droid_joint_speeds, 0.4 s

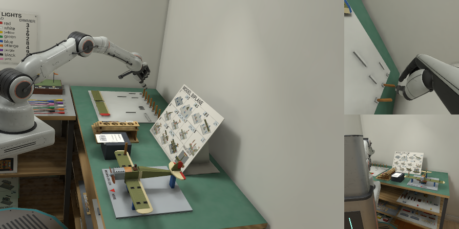R joints -5 60 53 55 26 -121, 976 147 93, 58 -15 -80, 48 86 18, 5, tips 21 48 177, 22 85 178, 9 62 105, -14 57 94, -30 55 84. Torso joints 485. Base. Camera -599 -1291 793, 74 56 -38, 64 -75 16

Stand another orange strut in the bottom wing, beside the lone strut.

[0.02, 0.06, 0.13, 0.74, -0.06, -0.69, 0.97, 0.000, 0.000, 0.000, 0.000, 0.000, 0.000, 0.000, 0.000, 0.000, 0.000, 0.000, 0.000, 0.000, 0.000, 0.000, 0.000, 0.000, 0.000, 0.000]
